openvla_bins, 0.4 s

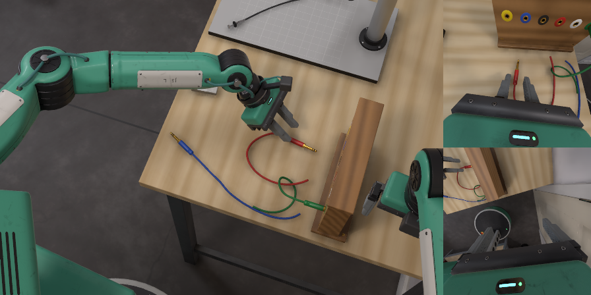R 287 119 992, 1 40 92, 91 38 -17, 110. L 150 -39 1412, 60 57 56, -46 82 -34, 28. Base. Camera 1333, -1 -40 -92

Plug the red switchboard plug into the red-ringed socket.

128 128 128 128 128 128 255 137 137 141 128 128 128 65 128 128 128
